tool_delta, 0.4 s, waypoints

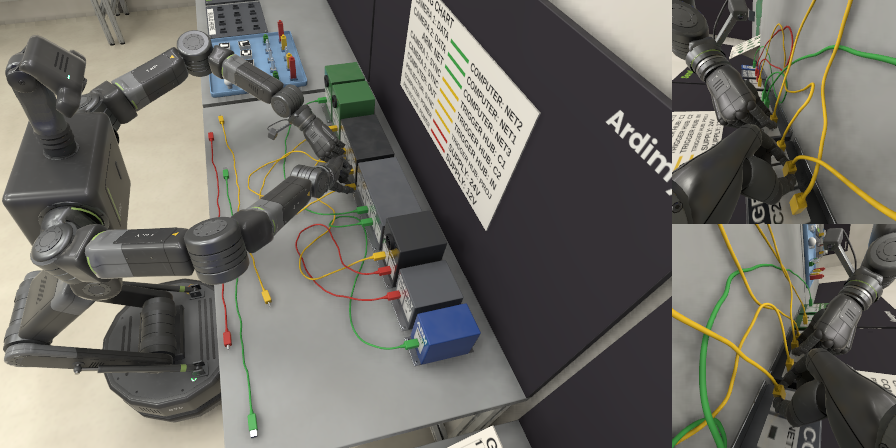R 39 847 819, 68 72 15, -22 0 98, 2, tips 15 36 124, 16 61 125, 7 45 63, -10 43 56, -22 42 51. L 16 846 929, 66 73 18, -27 0 96, 4, tips 16 -34 124, 16 -61 125, 7 -45 63, -10 -43 56, -21 -42 51. Base. Camera 1777, 0 78 63, 100 0 0

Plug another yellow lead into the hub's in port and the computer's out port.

R498501502500500500498t502517494i503483494m500500500r500500500l500500500 L499498501500500500496t500485495i502513495m500500499r500501500l500500500 B500500500
